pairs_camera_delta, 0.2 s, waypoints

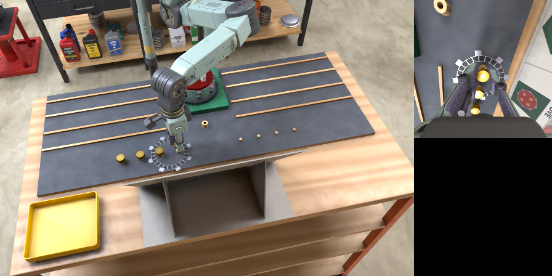R -89 15 1088, 3 62 79, 36 73 -58, 23. Base. Camera 926, -3 -61 -79

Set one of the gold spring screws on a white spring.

position x=+2 y=-27 z=-16 rotation rx=+0.5 ry=-0.9 rz=-1.2 grip=-10 | base forward=+0 left=+0 turn_left=+0.0
